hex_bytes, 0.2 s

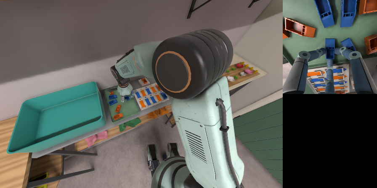R -102 568 353, 0 100 0, 32 0 95, 26, tips 0 -20 147, 18 11 147, -18 11 146. Camera 592, 0 83 56, 100 0 0

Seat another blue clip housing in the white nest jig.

800800800800800800EC780080080080580780C800800800
